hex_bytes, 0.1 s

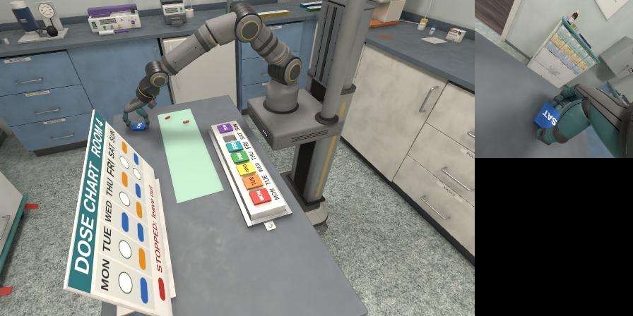R -371 521 762, -2 100 0, -100 -2 2, 44, tips 13 9 104, 18 67 105, 3 66 105. Base. Camera 536, -2 67 74, 100 2 0

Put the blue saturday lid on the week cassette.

8037EF7B48007FE7E4ABC8008647E68007BD7F38007E1801800800800
